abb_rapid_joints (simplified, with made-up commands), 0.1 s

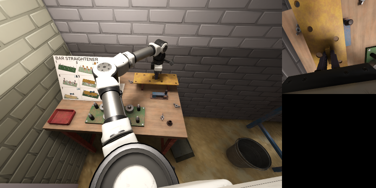R joints -19 96 93 75 84 88 45, 822 -198 124, 0 0 -100, -98 19 0, 12. Torso joints 640. Base. Camera 249 -11 627, 64 -8 -76, -13 -99 0
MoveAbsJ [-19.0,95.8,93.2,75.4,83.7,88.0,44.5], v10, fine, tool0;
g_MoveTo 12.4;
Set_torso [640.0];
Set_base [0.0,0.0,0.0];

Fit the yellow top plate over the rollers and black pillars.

MoveAbsJ [-26.8,97.9,89.4,89.4,82.3,90.3,38.2], v600, fine, tool0;
g_MoveTo 0.2;
Set_torso [641.6];
Set_base [0.1,0.1,0.0];
